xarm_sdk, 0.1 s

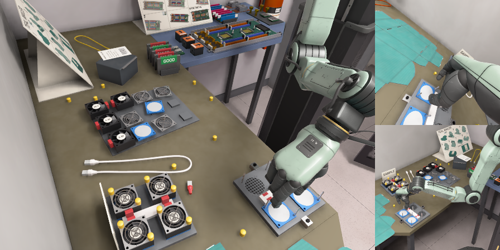R 495 307 90, 1 2 -100, 99 -14 1, 31, tips 19 22 148, 20 91 150, 7 52 89, -14 48 80. Base. Camera 889 398 594, -48 -55 -69, -79 61 5
arm.set_servo_cartesian([495.5, 306.8, 89.9, 179.4, -1.1, 82.0])
arm.set_gripper_position(226)
arm.move_thumb(19.4, 21.6, 148.4)
arm.move_index(19.7, 90.7, 149.8)
arm.move_middle(7.5, 51.9, 89.4)
arm.move_ring(-13.6, 48.3, 79.7)
base.move(0.0, 0.0, 0.0)

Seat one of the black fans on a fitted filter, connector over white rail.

arm.set_servo_cartesian([495.5, 306.9, 94.6, 179.5, -1.0, 82.0])
arm.set_gripper_position(227)
arm.move_thumb(19.6, 21.4, 148.4)
arm.move_index(19.9, 91.3, 149.7)
arm.move_middle(7.4, 52.4, 88.9)
arm.move_ring(-13.6, 48.3, 79.8)
